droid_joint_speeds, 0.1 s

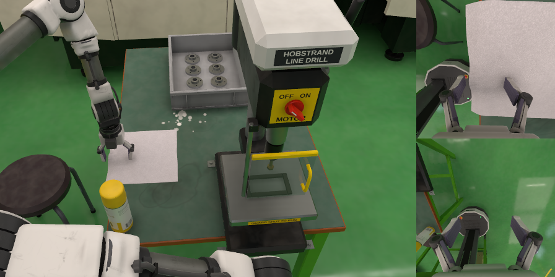R joints 128 0 65 0 -63 0, 680 -248 1047, 0 0 -100, 0 -100 0, 96. L joints 118 52 119 -114 -24 -22, 363 448 747, 0 0 -100, 100 0 0, 79. Torso joints 663. Camera 592 -428 1732, 6 69 -72, 100 -9 0

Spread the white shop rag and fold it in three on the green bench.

[0.00, 0.00, 0.01, 0.00, 0.00, 0.00, 0.00, -0.01, -0.15, -0.13, 0.34, 0.11, -0.23, 0.18, 0.000]
